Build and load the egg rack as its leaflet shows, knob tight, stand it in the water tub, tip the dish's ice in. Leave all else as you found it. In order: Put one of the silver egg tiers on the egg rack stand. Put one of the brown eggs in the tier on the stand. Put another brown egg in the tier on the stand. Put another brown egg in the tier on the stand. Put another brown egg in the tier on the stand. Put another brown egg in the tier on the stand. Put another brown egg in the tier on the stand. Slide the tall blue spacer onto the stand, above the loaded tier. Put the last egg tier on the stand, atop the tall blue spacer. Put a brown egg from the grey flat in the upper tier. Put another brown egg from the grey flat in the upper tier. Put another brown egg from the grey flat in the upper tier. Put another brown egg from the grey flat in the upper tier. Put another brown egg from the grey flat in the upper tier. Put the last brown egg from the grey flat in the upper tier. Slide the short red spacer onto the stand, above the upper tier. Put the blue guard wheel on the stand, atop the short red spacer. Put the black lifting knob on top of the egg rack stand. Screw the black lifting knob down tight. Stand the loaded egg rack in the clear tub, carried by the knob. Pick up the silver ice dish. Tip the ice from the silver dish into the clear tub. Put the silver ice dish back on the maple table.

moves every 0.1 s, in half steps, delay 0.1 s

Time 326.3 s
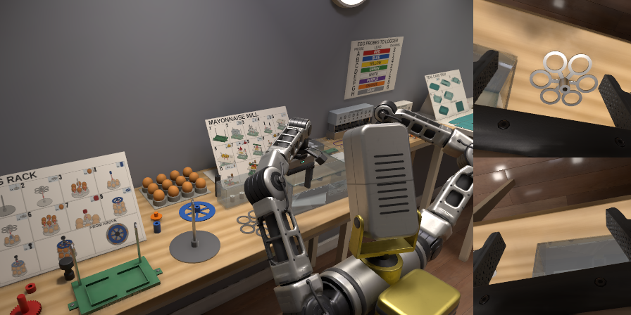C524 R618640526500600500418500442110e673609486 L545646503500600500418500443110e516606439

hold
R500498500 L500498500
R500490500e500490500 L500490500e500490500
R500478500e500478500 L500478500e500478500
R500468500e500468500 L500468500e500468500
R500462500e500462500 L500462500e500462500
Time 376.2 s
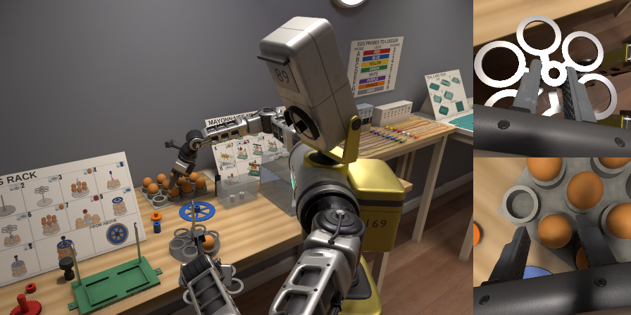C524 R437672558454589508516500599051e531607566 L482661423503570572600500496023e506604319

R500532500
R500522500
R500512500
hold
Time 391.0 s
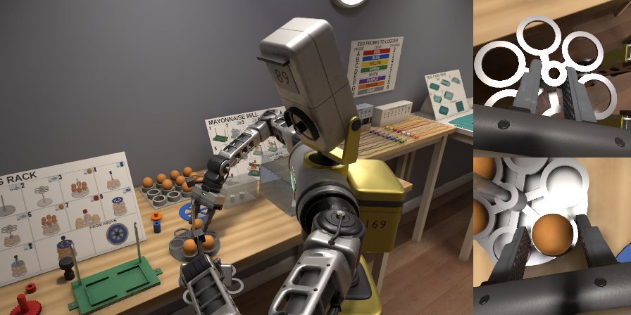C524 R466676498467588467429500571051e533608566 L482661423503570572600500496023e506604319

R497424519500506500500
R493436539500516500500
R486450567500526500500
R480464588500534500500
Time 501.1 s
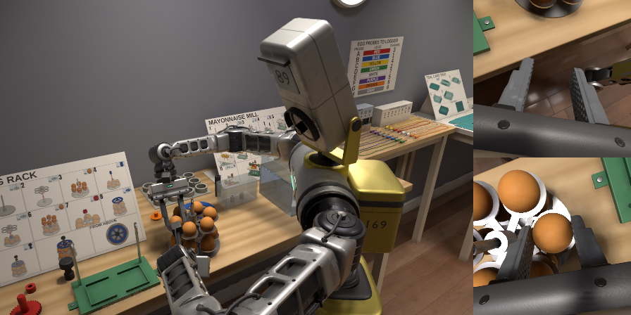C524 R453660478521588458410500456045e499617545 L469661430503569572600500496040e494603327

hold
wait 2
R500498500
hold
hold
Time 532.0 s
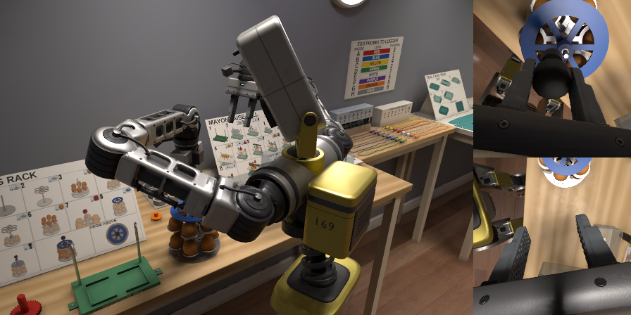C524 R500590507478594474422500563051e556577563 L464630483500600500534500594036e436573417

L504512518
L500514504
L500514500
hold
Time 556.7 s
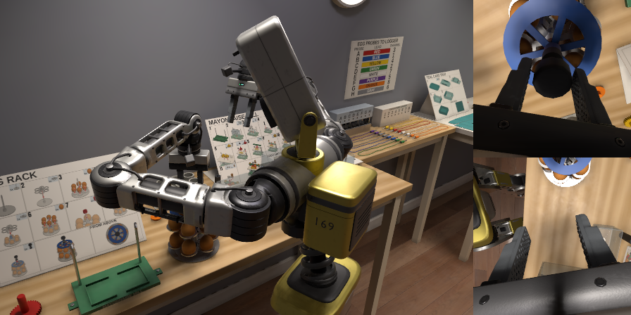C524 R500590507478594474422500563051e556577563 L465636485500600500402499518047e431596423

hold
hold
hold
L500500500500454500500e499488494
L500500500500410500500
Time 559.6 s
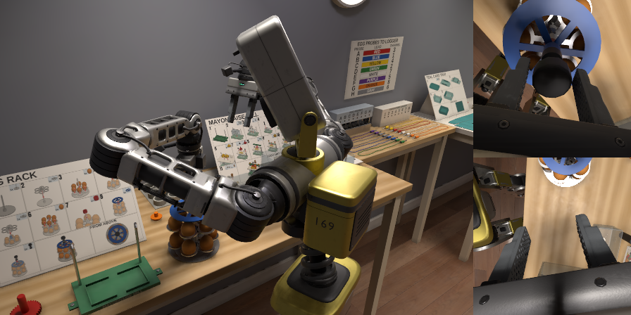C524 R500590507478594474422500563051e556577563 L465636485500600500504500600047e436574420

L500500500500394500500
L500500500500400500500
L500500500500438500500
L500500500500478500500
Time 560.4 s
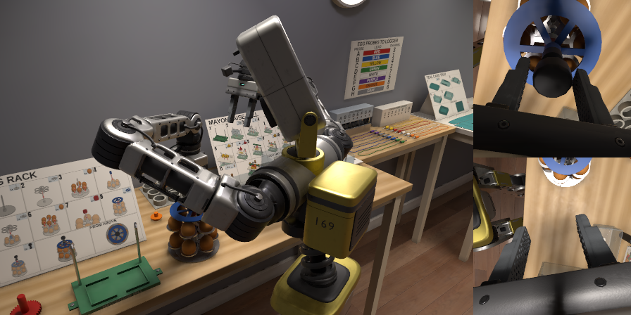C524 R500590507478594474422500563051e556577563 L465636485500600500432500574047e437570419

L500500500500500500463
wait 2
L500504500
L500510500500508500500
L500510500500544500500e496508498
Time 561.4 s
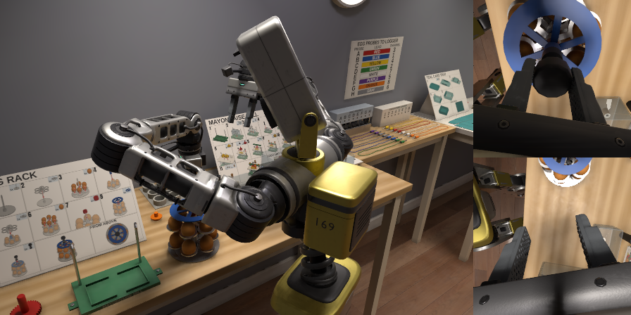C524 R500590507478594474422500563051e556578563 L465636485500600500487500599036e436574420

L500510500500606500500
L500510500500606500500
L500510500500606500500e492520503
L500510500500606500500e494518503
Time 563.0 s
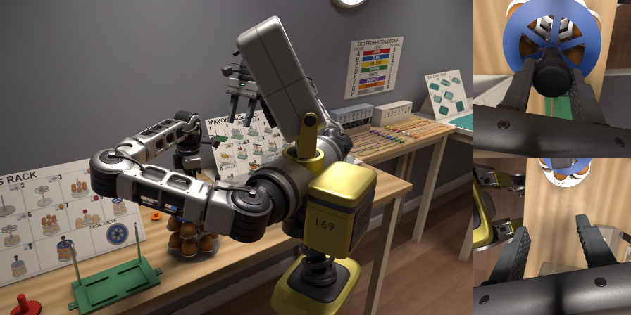C524 R500590507478594474422500563051e556578563 L465636485500600500511500401036e431589422

L502508500500608500500
L502508500500608500500
L502508500500602500500e498510500
L500508500498566500500
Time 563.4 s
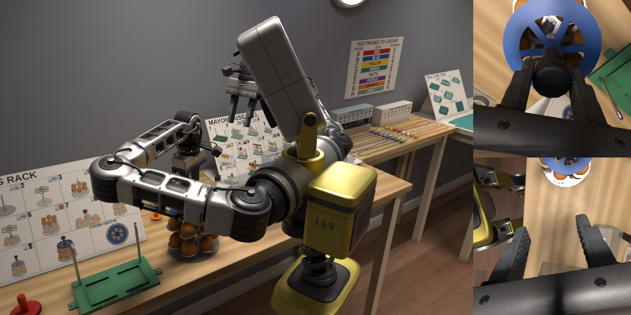C524 R500590507478594474422500563051e556577563 L465636485500600501439500421037e431592422

L500506500498526500500
hold
hold
L500506500500504500518
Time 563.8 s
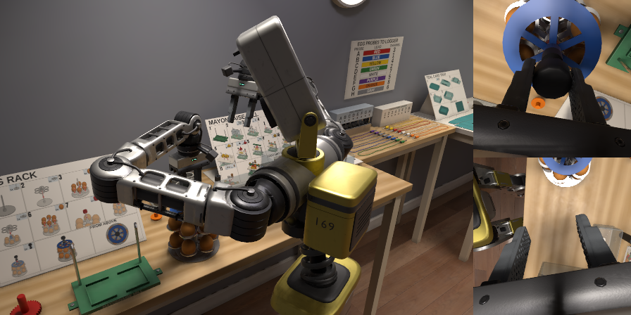C524 R500590507478594474422500563051e556577563 L465636485500600500425500434036e431592422

hold
hold
hold
L500500498500480500500
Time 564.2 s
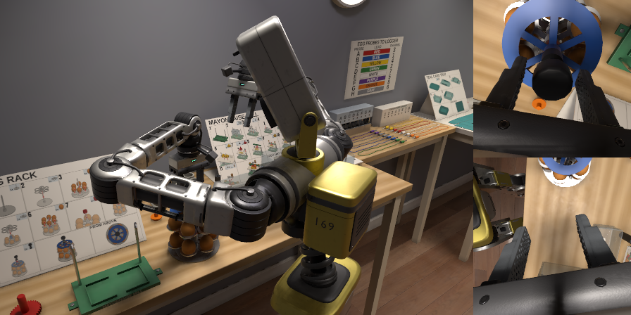C524 R500590507478594474422500563051e556577563 L465637486500600500424500435054e431592422

L500500500500440500500
L500500500500412500500
L500500500500404500500
L500500500500402500500
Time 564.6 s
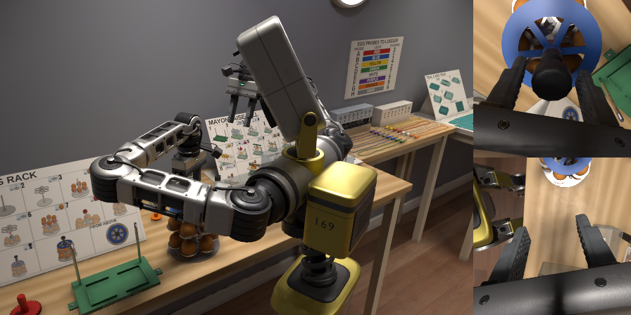C524 R500590507478594474422500563051e556577563 L465637485500600500471500404054e431591422

L500500500500402500500e502484496
L502502500503420494500
L502508502508452483500
L502512502514474475500
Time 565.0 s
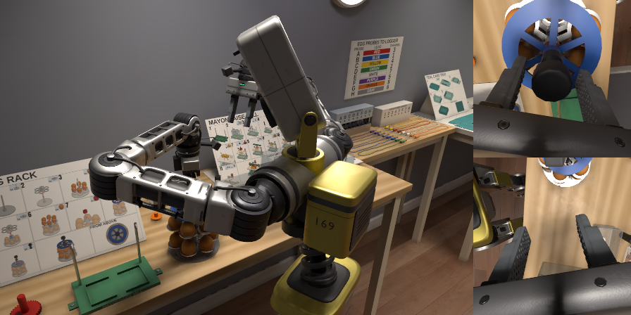C524 R500590507478594474422500563051e556577563 L465638486505600503528502404054e431590419

L502512502515482472500
L504510502513484473500
L504510502513482473500
L502510502515482472500
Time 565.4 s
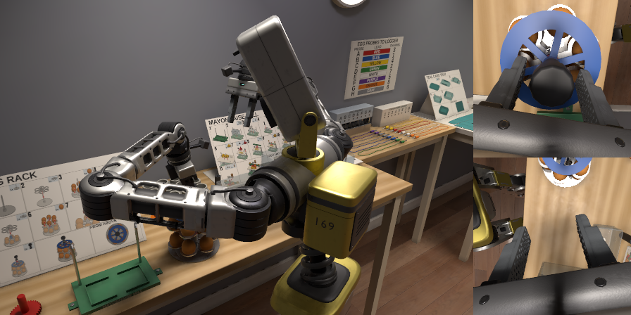C524 R500590507478594474422500563051e556577563 L466640486524596516542504409054e429598410

L502510502516482474500
L502510502514482475500
L502510504513482473500
L500510504515482472500
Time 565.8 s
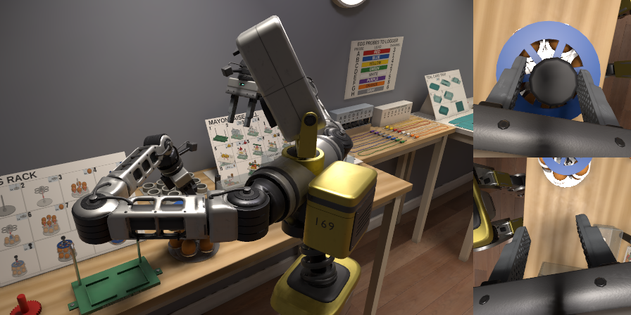C524 R500590507478594474422500563051e556577563 L466642487540587530555504417054e429605400

L500508502516482474500
L502506502514484475500
L500508502514484475500
L498506502510488481500
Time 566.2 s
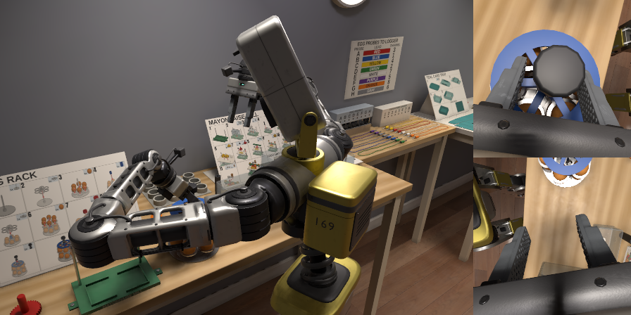C524 R500590507478594474422500563051e556577563 L466644487551573545566501425054e430611391

hold
hold
hold
L500500500500500500460
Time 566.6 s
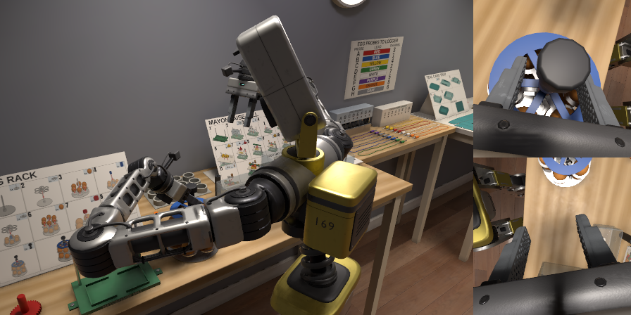C524 R500590507478594474422500563051e556577563 L466644487552571548567500426054e431612389

L500500500500498500460
L500500500500500500462
L500500500500500500500
hold
hold
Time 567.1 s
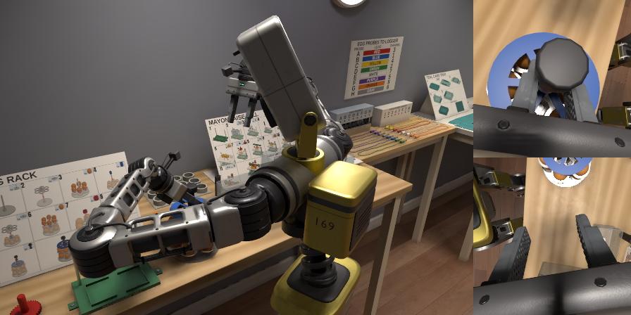C524 R500590507478594474422500563051e556577563 L466644487552571548568500426025e431612389

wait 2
L500490500
L500476500
L500452500e496472504
L502434498502498500500e498470496
L506424481502492500500e504474480
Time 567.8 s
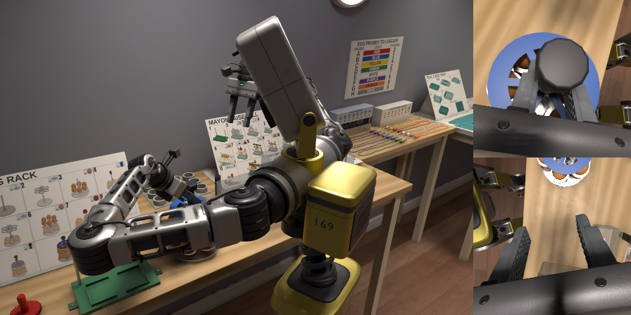C524 R500590507479594474422500563051e556577563 L466639487552571547568499426025e430609390

L515428464502486500500e508468459
L521432450502482500500
L527436443502478498500
L523442449502480498500
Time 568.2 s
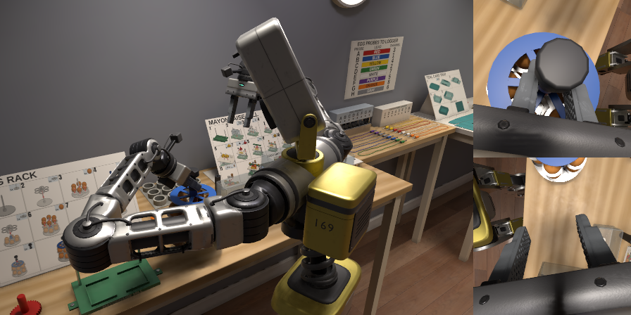C524 R500590507479594474422500563051e556578563 L470625479546571553576500435025e434602378

L518458460500486500500
L508474479500492500500
hold
hold
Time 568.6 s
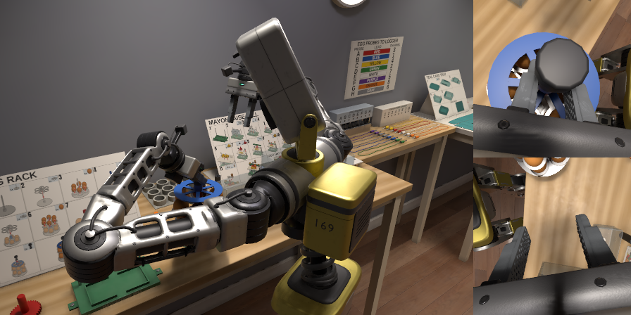C524 R500590507478594474422500563051e556578563 L473618472541571557582499442025e436600373

hold
L498494500502500500500
hold
B499500504
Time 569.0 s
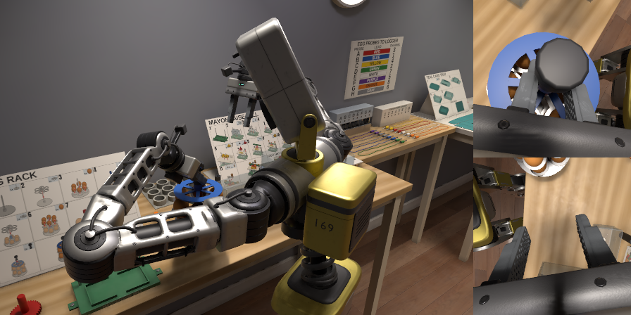C524 R500590507479594474422500563051e556578563 L473619472541571557582500442025e436600373

B497500511
L502492496 B494500519
L502492496 B492500526
B490500534
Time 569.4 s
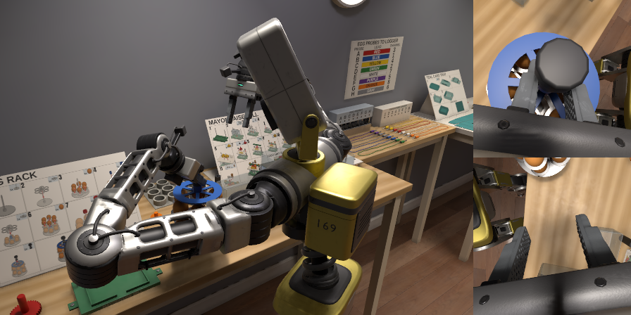C524 R498590504480594473420500560051e551578562 L473619468538571559584500446025e442600366

R500500498 B489499541
L500494496 B487499547
B485499553
L502492496502500498500 B483499559
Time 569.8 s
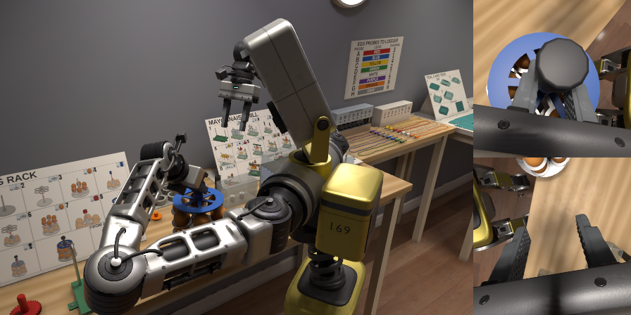C524 R495590495483594470413500549051e539578558 L475619455530571564590500457025e459600349

B481499564
L500492498 B480499569
B479499573
B479499576
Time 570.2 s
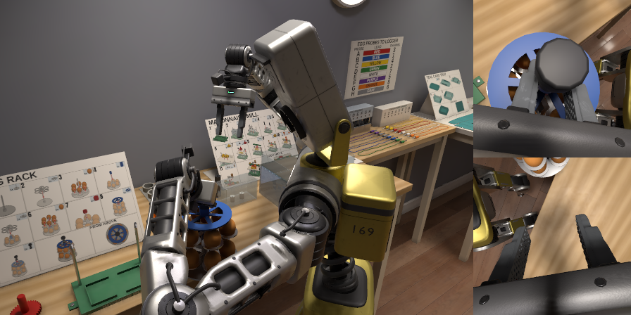C524 R493590479490594468405500530051e523578550 L481619436517571569597500476025e488601328

B478498579
B477498581
B476498582
B476498582
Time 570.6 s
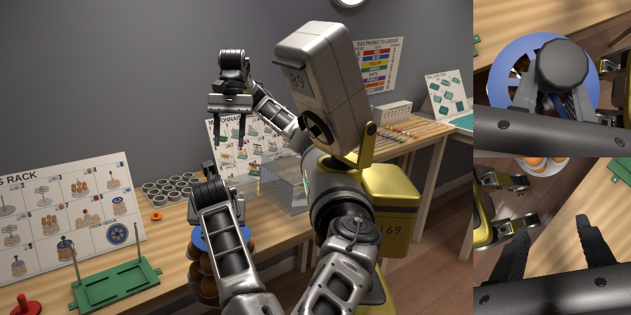C524 R494590460498594466400500506051e506578536 L493619415500571571600500500025e526601312

B477498582
B477498581
B477499580
B478499578
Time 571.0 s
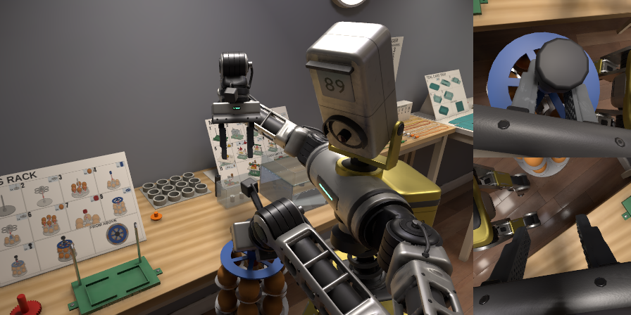C524 R501590441506594467402500481051e493578518 L510619398482571569597500525025e568601306

B479498574
B480498570
B481499566
B483499561
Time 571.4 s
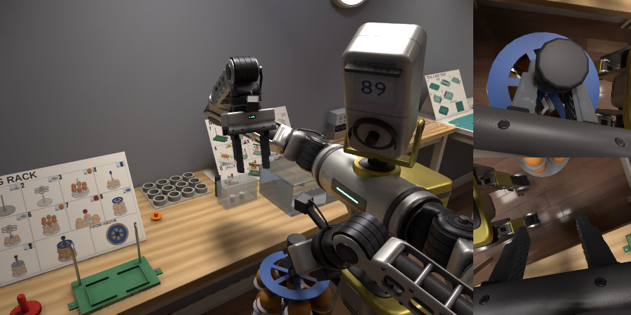C524 R510590427513594469408500460051e486578500 L529618387468571563589500546025e605601309

B485499556
B486500550
B487500543
B489500536
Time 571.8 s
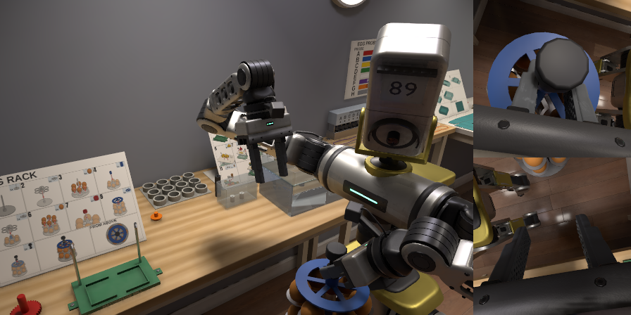C524 R519590417518594472416500445051e483578486 L544619381458571557580500560025e630601316

B492499529
L498494501 B494500521
R499500503 B496500514
hold
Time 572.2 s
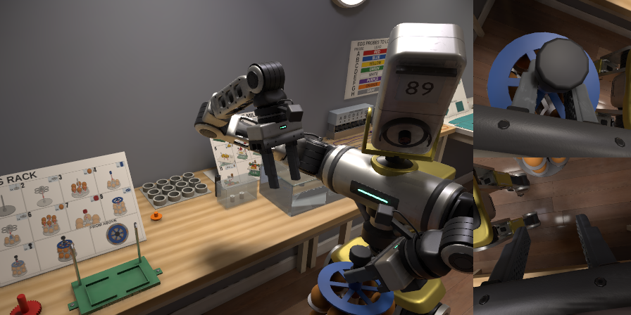C524 R524590413521594473421500439051e483578480 L552619379453571553575500566025e641601321

B495500501
B485500499
L503492503 B472500500
B460500500
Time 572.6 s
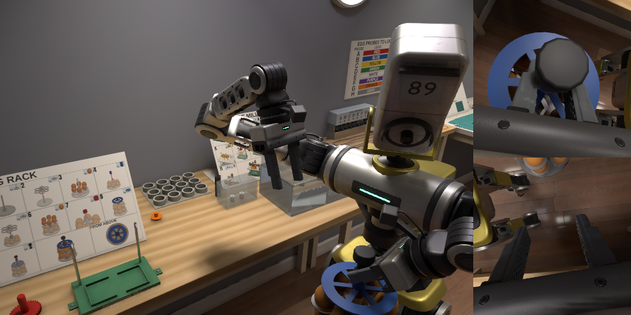C524 R527591415521594473421500439051e487578484 L555619381453571553574500567025e646601325

B450500500
B443500500
B439500499
B437500499
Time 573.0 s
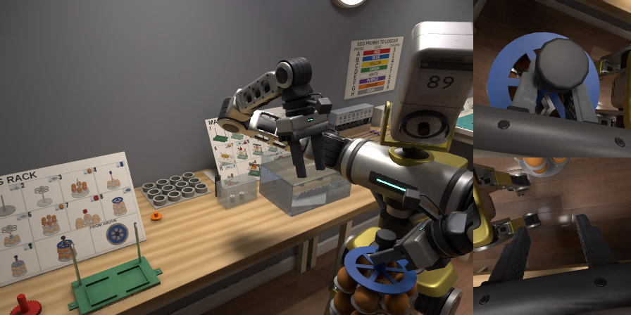C524 R544590430521594473421500439051e506578500 L573619396453571553575499567025e664601340

B438500499
B442500500
B448500500
B456500500
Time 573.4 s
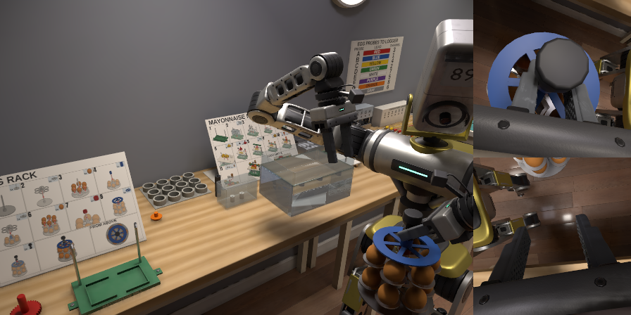C524 R565590448521594473421500439051e525578516 L593619414453571553575499567025e684601357

B467500499
B479500499
B491500500
B498500496
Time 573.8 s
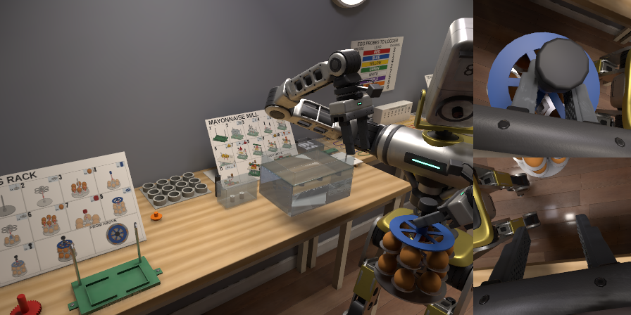C524 R575590456520594473421499439051e534578523 L603619422453571553575499566025e692601363

B500500487
B499500476
B498500466
L501492502 B497500457
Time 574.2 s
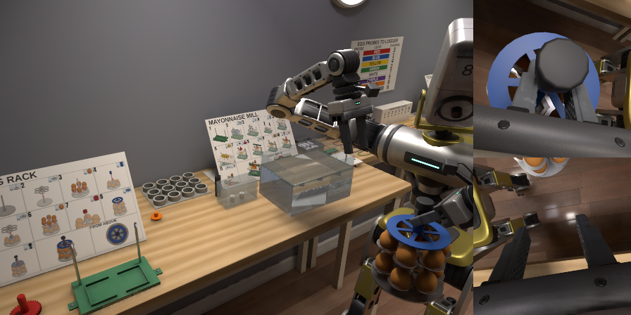C524 R574590460519594472418500443051e536578531 L600619424456571555578500563025e683601361

R499500503 B496500449
B496500442
B495500435
B495500430
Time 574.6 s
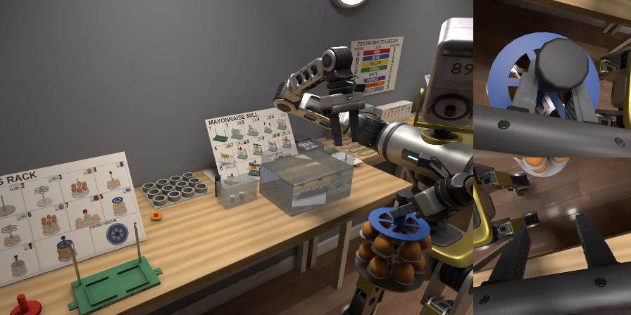C524 R571590473514594469410500457051e547578551 L592619434466571562587500549025e662600358

B495501425
B495501422
B495500421
L501492501 B495500421
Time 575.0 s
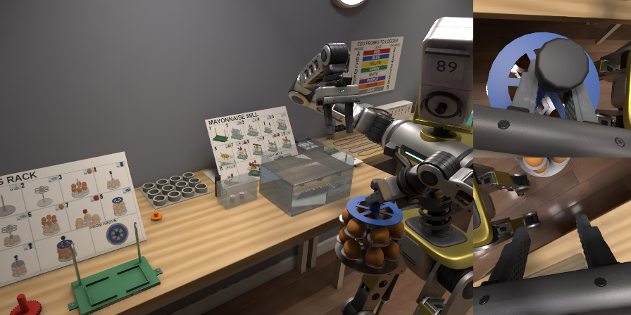C524 R572590492507594467402500479051e567578574 L583619449481571568596499528025e634601359

B495501422
B496501425
B496500429
B496500433
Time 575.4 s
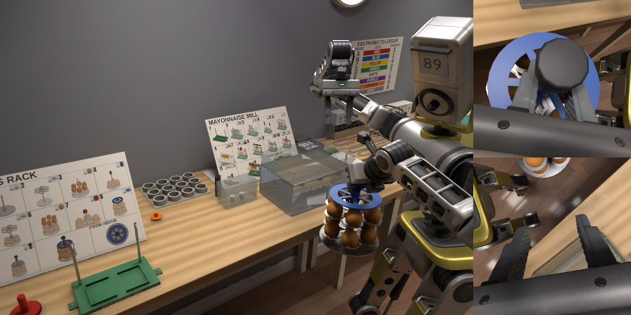C524 R577590511499594466400500502051e591578591 L578619467497571571600500504025e606600367

B496500439
B496500447
L500494496 B497500455
B498500464
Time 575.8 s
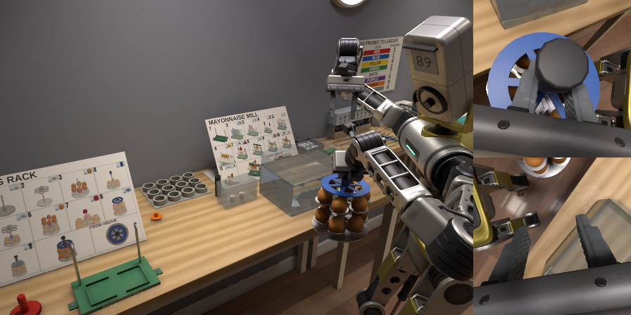C524 R584590524493594467402500520051e610578600 L577619481510571570599500487025e588601377

B499500474
L501492496 B499500484
R501498498 B499500493
hold
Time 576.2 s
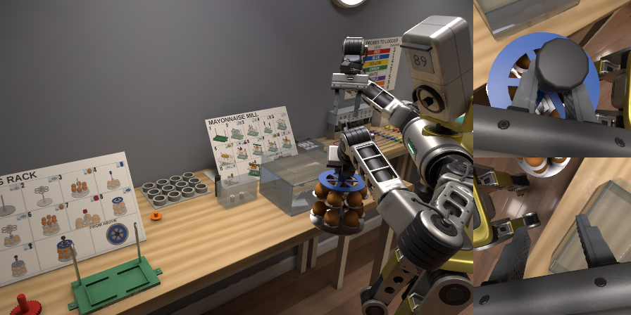C524 R588590529491594467404500527051e617578602 L577619486515571569598499480025e583601380

hold
hold
hold
hold
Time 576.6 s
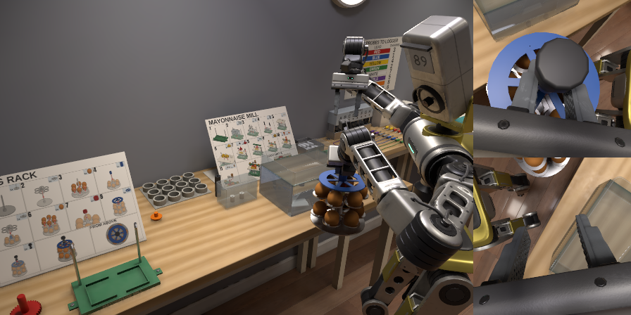C524 R588590529491594467404500527051e617578602 L577619486515571569598500480025e583601380

R498516531500514500500 L500470525
R496532566500530500500 L500444552500498500500
R493540586500536500500 L499430569
R493540588500538500496 L500430571504498501500
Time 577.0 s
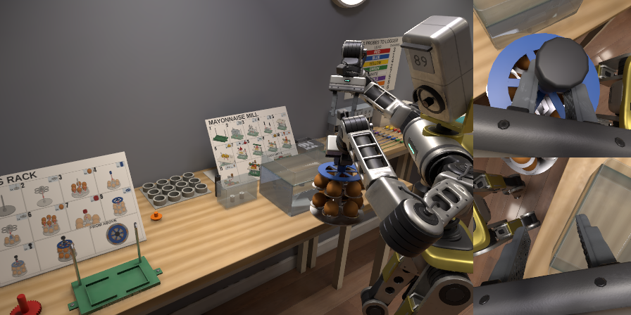C524 R586596541485594470410500544051e625583609 L577610496514571569598499480025e574595390

R494540584500540500500 L498430566504496501500
R495540582500538500496 L498432566
R495542587500538500500 L495438574502498501500
R495542587500538500496 L491444579502498501500e477452579
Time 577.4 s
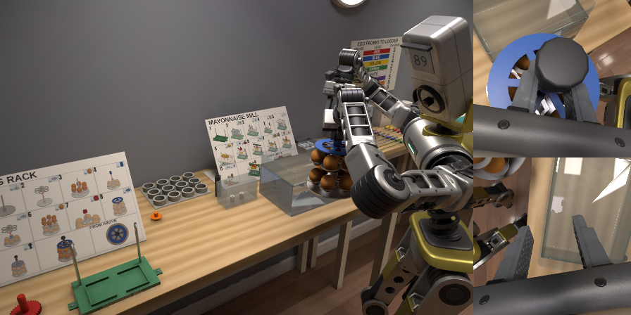C524 R585605559477594475427500568044e640592617 L576597511513571569598499482025e566586407

R493540586502538501500 L484454581502496501500e483458581
R494540584502538501496 L479464584e486468582
R494540584500538500500 L473478584e489478580
R495540587500540500496 L468486586504498501500
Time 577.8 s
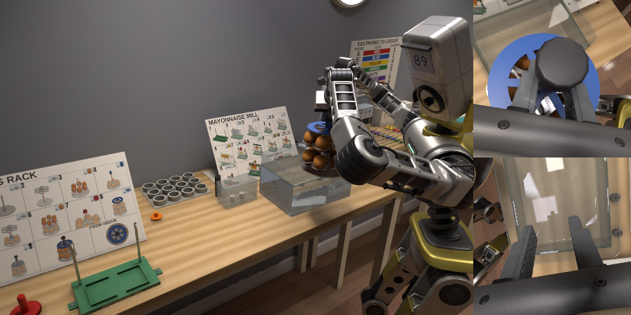C524 R583614578471594482449500586036e654598619 L572591530512571569599499484025e562579425

R495540587502540501500 L466494586502496501500
R495540587502538501496 L467496584502496501500
R495540587500538500500 L467496584
R496540585500538500500 L467494584504498501500
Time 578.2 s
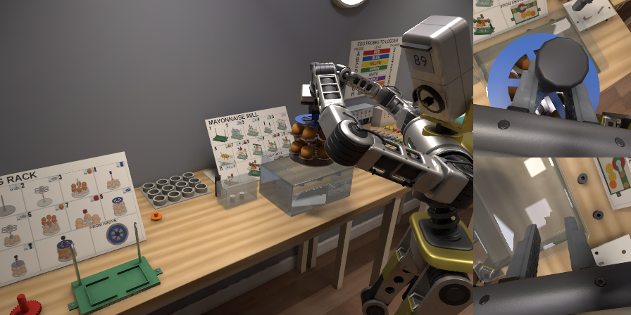C524 R582623597467594492477500597028e664601619 L565591549511571569599499485025e562578444

R496540585502538501500 L470496574504496501500
R496540585502538501500 L475496557
R496538585500538500500 L486492529
R498538585500540500497
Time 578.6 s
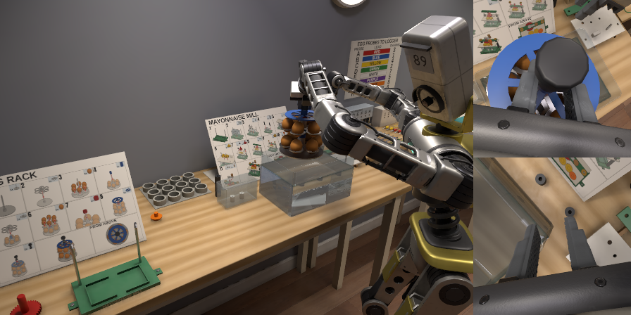C524 R581632617466594502506500600028e668603619 L560592563509571570599500487025e564578457

R498540585502538501500 L500490494
R496538583501538503500
R498540585501538503500
R498540585502538501500 L501492498
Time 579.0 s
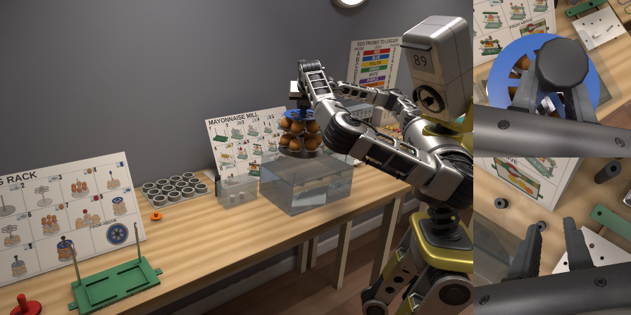C524 R580642636468594511534500594025e668603619 L559592563509571570599500487025e564578457

R498540585500540500500
R496540585500540500500
R498540585502538501500
R496538583502538501500e463500503 Le501496498
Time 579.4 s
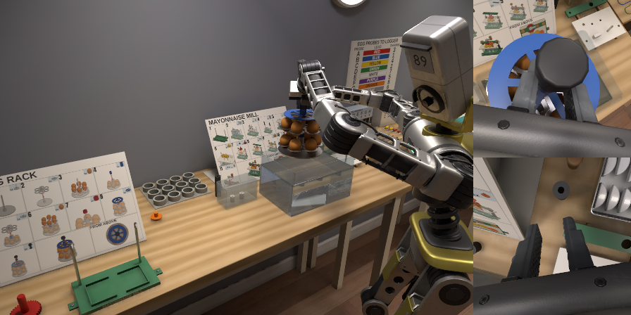C524 R579651655473594520560500580025e662605620 L559592563509571570599500487025e564578457

R496538583502538501500
R496536583502538501500
R500536573500534500500 L501492496
R498526558501528503500
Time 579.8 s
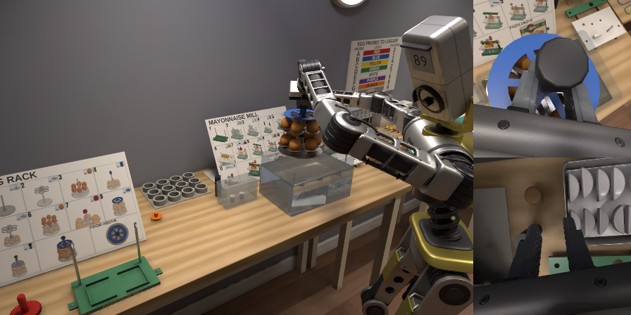C524 R579660673480594527580500560025e651606620 L559592563509571570599500487025e564578457

R498512533501516503500
hold
hold
hold
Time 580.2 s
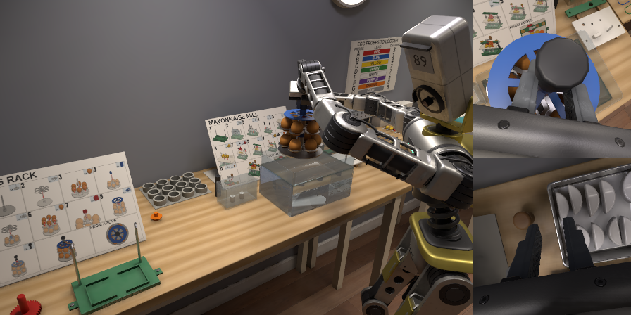C524 R579661677481594529584500554025e648607619 L559592563509570570599500487025e564578457

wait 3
L503490497
R501498498
hold
hold
L501516498
